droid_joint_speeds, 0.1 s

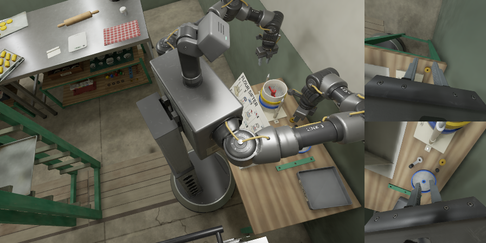R joints 98 25 -112 108 -70 1 57, 502 -184 178, 0 0 -100, 91 41 0, 22. L joints 92 18 -116 69 -66 10 38, 628 221 133, 0 0 -100, 97 -25 0, 36. Torso joints 880. Base. Camera -109 -432 1154, 10 48 -87, 87 -46 -15

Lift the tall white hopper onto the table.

[0.03, -0.51, 0.09, -0.57, -0.05, 0.26, 0.97, 0.80, -0.03, -0.02, -0.01, -0.03, 0.02, -0.01, -0.01, 0.67, 0.019, 0.000, 0.000, 0.00]
